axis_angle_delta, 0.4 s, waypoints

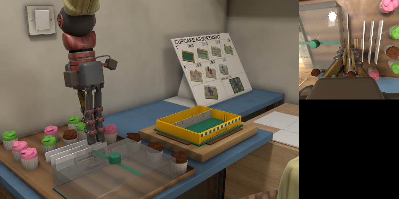R 528 -403 87, -13 6 -99, 90 -41 -14, 10. Camera 125 243 393, 35 -89 -28, -93 -36 0

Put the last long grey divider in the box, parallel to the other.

position: -0.5 0.2 -4.5; rotation: 0.41 0.91 0.00 2.9
